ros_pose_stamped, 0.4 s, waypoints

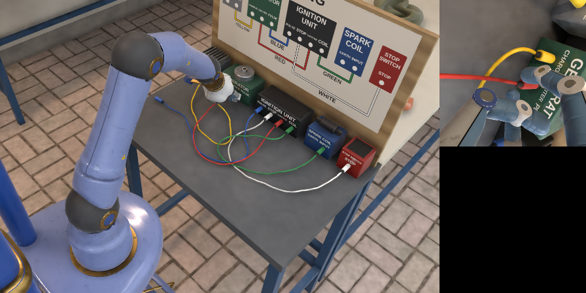R 622 131 34, 55 19 -81, 83 -13 54, 28, tips 0 28 102, 17 10 146, -17 10 146. Base. Camera -163 -535 910, 52 44 -73, 69 -72 5
pose: {position: {x: 0.6221, y: 0.1307, z: 0.0341}, orientation: {x: 0.698, y: 0.647, z: 0.281, w: 0.123}}
gripper: {position: 0.0285}
thumb: {thumb_x: 0.0000, thumb_y: 0.0282, thumb_z: 0.1022}
index: {index_x: 0.0167, index_y: 0.0096, index_z: 0.1465}
middle: {middle_x: -0.0167, middle_y: 0.0095, middle_z: 0.1464}
base: {forward: 0.0000, left: 0.0000, turn_left: 0.000}

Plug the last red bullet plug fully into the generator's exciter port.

pose: {position: {x: 0.6221, y: 0.1302, z: 0.0339}, orientation: {x: 0.698, y: 0.647, z: 0.281, w: 0.123}}
gripper: {position: 0.0163}
thumb: {thumb_x: 0.0000, thumb_y: 0.0280, thumb_z: 0.1015}
index: {index_x: 0.0087, index_y: 0.0057, index_z: 0.1465}
middle: {middle_x: -0.0087, middle_y: 0.0055, middle_z: 0.1464}
base: {forward: -0.0001, left: 0.0000, turn_left: 0.000}
